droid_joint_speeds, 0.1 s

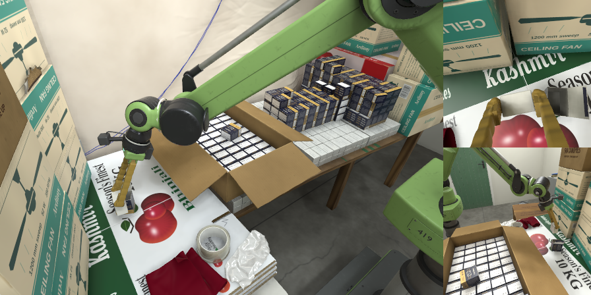R joints 46 50 127 17 69 -38, 751 -629 814, 43 -8 -90, -18 -98 -1, 45. Torso joints 186. Camera 823 -48 1359, -47 -65 -59, -81 58 1

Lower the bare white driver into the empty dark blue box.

[-0.12, -0.08, -0.03, -0.65, -0.23, 1.50, 0.60, 0.000]
